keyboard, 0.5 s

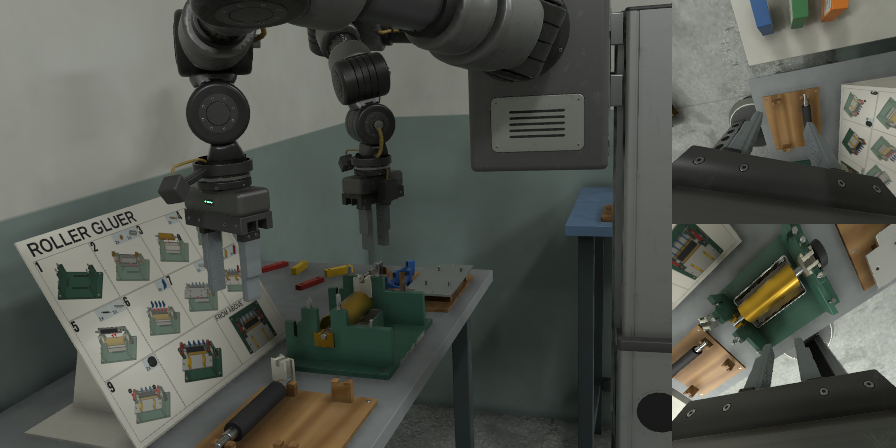R 49 325 1333, -1 100 0, 71 0 70, 29. L -141 262 894, -1 100 0, -70 0 71, 58. Base. Camera 527, -1 21 98, 100 7 0

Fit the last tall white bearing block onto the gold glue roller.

R> d4 f3 w30 L> d1 f12 w24 e7 x19
